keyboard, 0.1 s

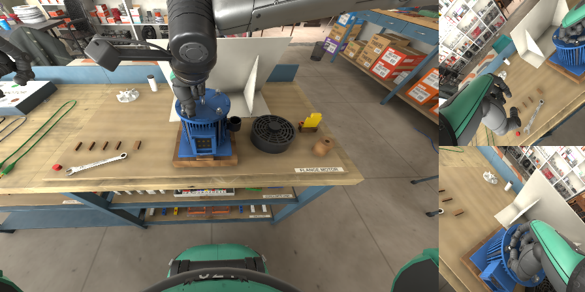R -77 234 293, 0 100 -1, -33 1 94, 0, tips 13 39 105, 20 54 107, 7 43 64, -10 41 57, -21 41 52. L -337 135 220, 0 100 0, -15 0 -99, 11, tips 17 -28 107, 18 -66 108, 6 -43 74, -10 -40 66, -22 -39 59. Base. Head -2 43. Camera 410, 0 78 62, 100 0 0

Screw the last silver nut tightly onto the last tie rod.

R> s1 e11
